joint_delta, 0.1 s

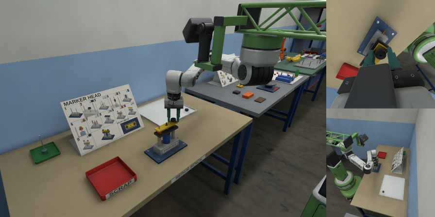R joints 26 87 -103 145 78 -85 157, 605 204 976, 0 0 -100, -60 -80 0, 37. Torso joints 462. Base. Camera -75 765 1484, 72 -52 -45, -59 -81 0

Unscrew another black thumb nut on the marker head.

R500500501500501499510463 B500500500
